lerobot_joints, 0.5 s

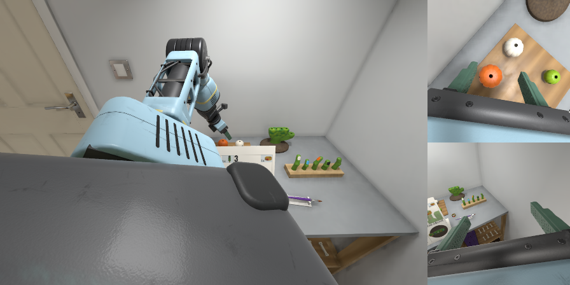R joints 85 44 -21 137 -110 81 19, 435 -140 506, 70 64 -31, 71 -66 23, 110. L joints -19 121 -44 79 59 27 -107, 349 758 111, 51 13 -85, 24 -97 -1, 75. Torso joints 458. Head 75 38. Camera 104 84 607, 20 76 -62, 97 -26 0
{"right_j1.pos": 85.4, "right_j2.pos": 43.7, "right_j3.pos": -20.5, "right_j4.pos": 137.3, "right_j5.pos": -109.9, "right_j6.pos": 80.7, "right_j7.pos": 19.3, "right_grip.pos": 100, "left_j1.pos": -18.6, "left_j2.pos": 121.2, "left_j3.pos": -44.2, "left_j4.pos": 79.0, "left_j5.pos": 58.8, "left_j6.pos": 27.1, "left_j7.pos": -106.6, "left_grip.pos": 68, "t1.pos": 457.6, "pan.pos": 75.1, "tilt.pos": 38.0}

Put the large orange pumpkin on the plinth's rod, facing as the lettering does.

{"right_j1.pos": 85.9, "right_j2.pos": 43.6, "right_j3.pos": -20.5, "right_j4.pos": 137.2, "right_j5.pos": -109.7, "right_j6.pos": 80.9, "right_j7.pos": 19.4, "right_grip.pos": 100, "left_j1.pos": -22.0, "left_j2.pos": 121.9, "left_j3.pos": -44.8, "left_j4.pos": 77.2, "left_j5.pos": 57.6, "left_j6.pos": 29.9, "left_j7.pos": -103.8, "left_grip.pos": 68, "t1.pos": 456.4, "pan.pos": 75.0, "tilt.pos": 38.0}
